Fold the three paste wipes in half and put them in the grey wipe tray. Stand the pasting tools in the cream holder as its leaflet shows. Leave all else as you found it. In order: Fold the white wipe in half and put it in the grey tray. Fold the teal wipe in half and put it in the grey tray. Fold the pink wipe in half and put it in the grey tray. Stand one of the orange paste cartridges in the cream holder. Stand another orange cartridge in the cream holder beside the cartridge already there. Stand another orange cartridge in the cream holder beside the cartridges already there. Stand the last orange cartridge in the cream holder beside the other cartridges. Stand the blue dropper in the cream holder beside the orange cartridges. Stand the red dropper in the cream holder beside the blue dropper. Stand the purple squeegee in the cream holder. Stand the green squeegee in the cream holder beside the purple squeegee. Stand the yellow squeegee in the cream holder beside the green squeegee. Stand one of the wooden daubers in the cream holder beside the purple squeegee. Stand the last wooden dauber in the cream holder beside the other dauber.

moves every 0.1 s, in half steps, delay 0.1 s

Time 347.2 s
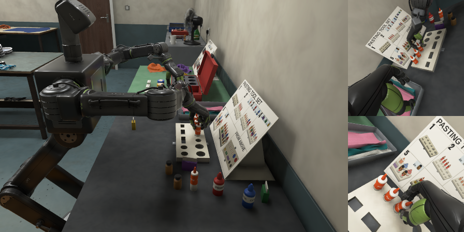C526 R531636503500600500597500526020t515531624i524566625m506565625r490543556l478542551e490573420 L502612562500600500421500562044t515483624i523424626m507424626r490460566l479461560e422581616

Ri500504500
Ri500502500m500502500
Rt500497500r500499502l500499501
Rt500497500r500498506l501498505
Rt500494500i500504500m500504500r500499505l501498504
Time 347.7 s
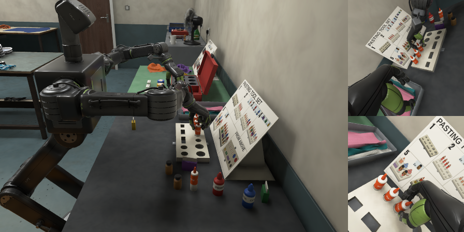C526 R531636503500600500597500526029t515526624i524569625m506569625r490542558l478541552e490573420 L502612562500600500421500562044t515483624i523424626m507424626r490460566l479461560e421580616

R498498498r500499503l501499506
Rr500498504l500499504
Rt500498500l500499504
Rr500499503l500500502
Rm500500501r500500502
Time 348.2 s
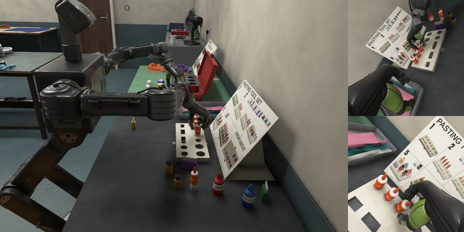C526 R531636503500600500597500526038t515521624i524573625m507573625r490539564l478539559e490574420 L502612562500600500421500562044t515483624i523424626m507424626r490460566l479461560e421580616

hold
Rr500501501
hold
R498486498t500499501m500501500
R498468498
R498446494t500498500i500503500m500503499e498468498
R496428490t500498500m500502500e496458494
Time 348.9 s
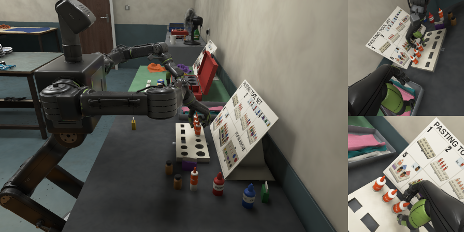C526 R531630502500600500597500526040t515519625i524574625m507575625r490540566l478539559e490570420 L502612562500600500421500562044t515483624i523424626m507424626r490460566l479461560e421580616

R496430480m500502500e494460484
R496452466
R498472452500498500500t500499500
R493486442500496500500
R489490432500494500500
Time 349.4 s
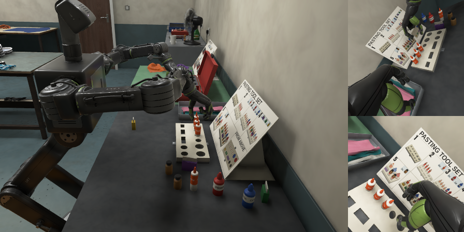C526 R530619494500600500596500527044t515518624i524576625m507576625r490540566l478539559e488564413 L502612562500600500421500562044t515483624i523424626m507424626r490460566l479461560e421580616

R487490422500492500500
R485492414500490500500e467496416
R483494408500488500500e459496412
R481494404500488500500e451500410
R481494402500488502500
